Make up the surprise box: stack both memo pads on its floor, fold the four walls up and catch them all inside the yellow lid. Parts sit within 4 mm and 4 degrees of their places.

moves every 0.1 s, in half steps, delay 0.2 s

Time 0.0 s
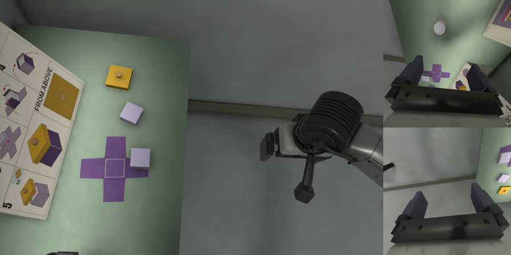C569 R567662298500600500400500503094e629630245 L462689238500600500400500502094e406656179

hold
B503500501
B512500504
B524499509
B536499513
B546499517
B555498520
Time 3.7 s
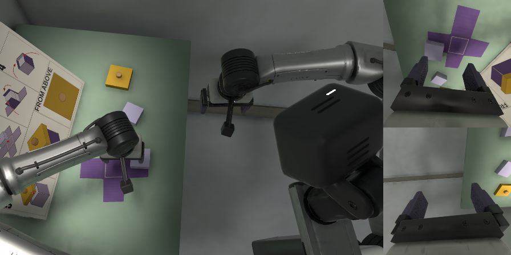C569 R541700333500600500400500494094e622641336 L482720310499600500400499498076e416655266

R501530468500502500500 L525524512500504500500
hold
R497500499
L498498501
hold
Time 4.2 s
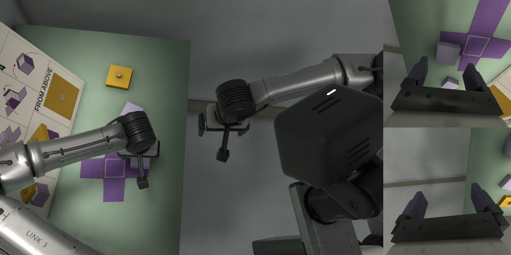C569 R541707326500600500400500496094e620644337 L488725312499600500400499501076e420657274

hold
L500524500
L500548500
L502558499499500498500
L502552499
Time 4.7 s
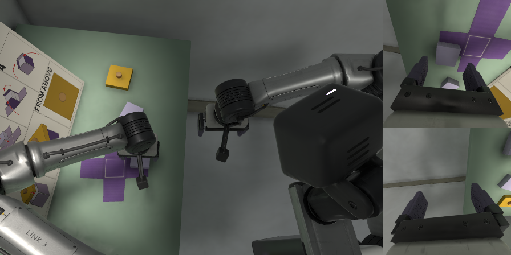C569 R541707326500600500400500496094e620644337 L488730313499600500400499502076e420660274

L500542500
R500500500 L500530500502500499471e503508505
L500518500
L501508502
hold
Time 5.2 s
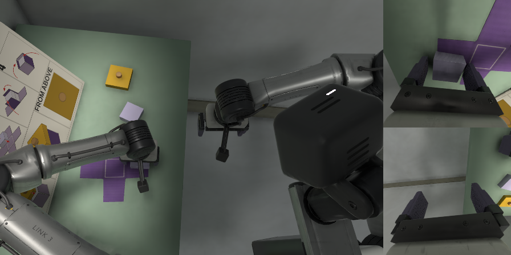C569 R541707326500600500400500496094e620644337 L488740313501600500400501502076e421664276

L500500500
hold
hold
hold
hold
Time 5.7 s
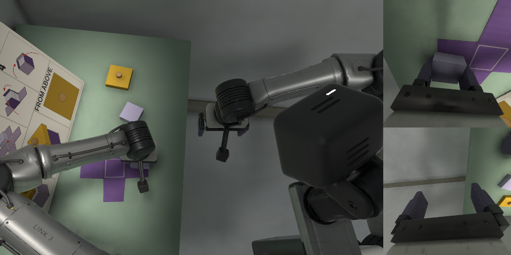C569 R541707326500600500400500496094e620644337 L488740313501600500400501502053e421664276

L485474494500498500500
L468454488
L446458479500496500500
L428478473498494501500
L430492472498492501500
L442498477500494500500
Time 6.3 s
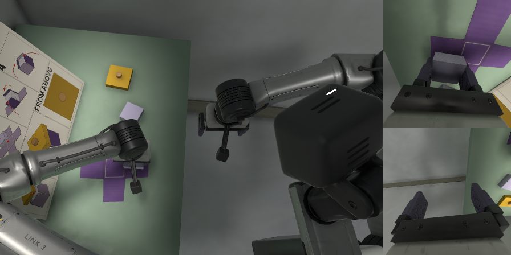C569 R541707326500600500400500496094e620644337 L480733310501600500400501499053e415661264

L467500486
hold
hold
hold
L499516503499500503500
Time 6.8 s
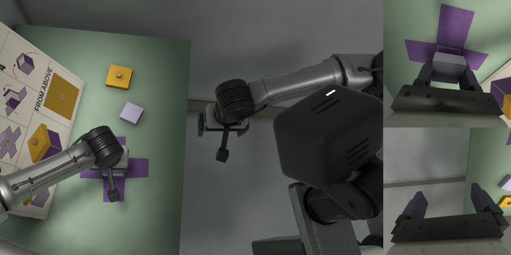C569 R541707325500600500400500496094e620644337 L470733306501600500400501496053e411662255

L499530503
L499534503e506508515
L499526503e503502510
L498518501
L500510500500500500517
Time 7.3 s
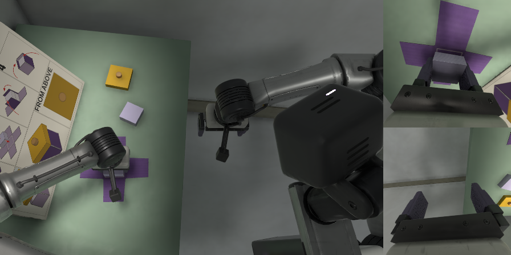C569 R541707326500600500400500496094e620644337 L470738306499600500400499496053e412663257

L500504500
hold
L500500500
hold
hold
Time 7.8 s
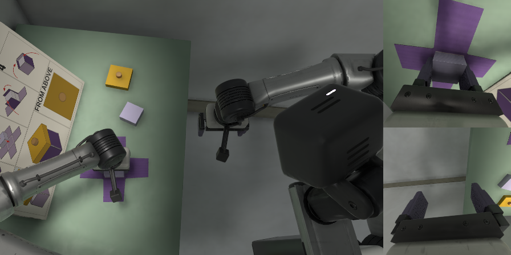C569 R541707326500600500400500496094e620644337 L470740306499600500400499496057e412663258

hold
hold
L502466508500504500500
L505436522500508500506
L512434555500518500500
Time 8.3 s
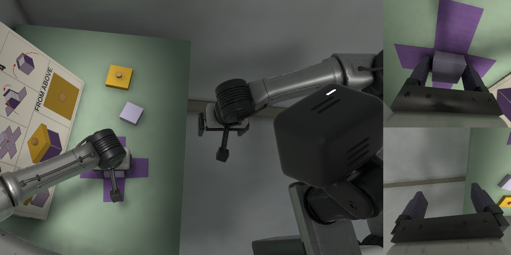C569 R541707325500600500400500496094e620644337 L470738307499600500400499497070e412663258

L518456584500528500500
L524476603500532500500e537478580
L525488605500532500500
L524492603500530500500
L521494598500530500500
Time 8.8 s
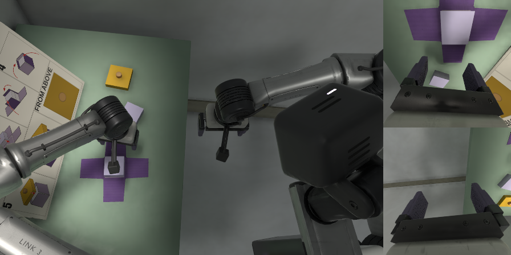C569 R541707326500600500400500496094e620644337 L475727327499600500402499520076e419657273

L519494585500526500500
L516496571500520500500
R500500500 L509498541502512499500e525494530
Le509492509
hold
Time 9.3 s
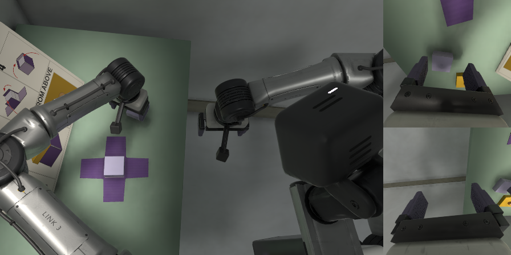C569 R541707326500600500400500496094e620644337 L480726347500600499408500539076e430657287

hold
hold
hold
L519500519500496500500
L541500537500492500500
